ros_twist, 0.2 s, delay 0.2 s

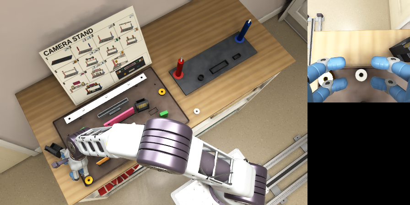R 676 494 61, 0 44 -90, 100 0 0, 37, tips 19 -27 131, 18 26 130, -18 26 130, -18 -26 131. Camera 418 272 1097, 29 -19 -94, -54 -84 0

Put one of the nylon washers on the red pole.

twist: {linear: {x: 0.005, y: 0.005, z: -0.110}, angular: {x: 0.00, y: 0.00, z: 0.00}}
gripper: {position: 0.037}
thumb: {thumb_x: 0.000, thumb_y: 0.000, thumb_z: 0.000}
index: {index_x: 0.000, index_y: 0.000, index_z: 0.000}
middle: {middle_x: 0.000, middle_y: 0.000, middle_z: 0.000}
ring: {ring_x: 0.000, ring_y: 0.000, ring_z: 0.000}
